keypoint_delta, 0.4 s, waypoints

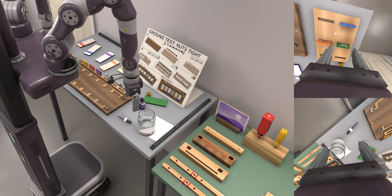R -50 824 876, 0 100 0, -35 0 94, 94. L -585 935 1479, 0 100 0, -72 0 69, 59. Base. Camera 1828, 1 68 74, 100 -2 0

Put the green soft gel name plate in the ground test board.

R500500500 L500535501501499499500499498 B500500500
